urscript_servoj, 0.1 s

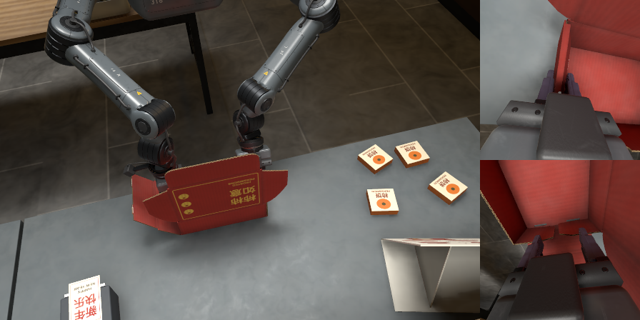R joints 94 11 -122 61 -64 18 52, 612 -145 935, 1 0 -100, 100 0 1, 73. L joints 83 22 -113 84 -44 -31 145, 615 93 885, 53 -5 -85, -4 -100 4, 25. Torso joints 473. Base. Camera 1281 -35 1861, -62 8 -78, 22 97 -8
servoj([1.6470, 0.1998, -2.1362, 1.0575, -1.1098, 0.3224, 0.9149]) # right
rq_move(58) # right
servoj([1.4426, 0.3841, -1.9767, 1.4745, -0.7649, -0.5361, 2.5340]) # left
rq_move(187) # left
set_torso([0.473])
set_base([0.000, 0.000, 0.0000])

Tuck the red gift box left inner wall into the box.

servoj([1.6335, 0.1999, -2.1397, 1.0596, -1.1049, 0.3189, 0.9175]) # right
rq_move(55) # right
servoj([1.4430, 0.3667, -1.9820, 1.4659, -0.8126, -0.5609, 2.5616]) # left
rq_move(251) # left
set_torso([0.472])
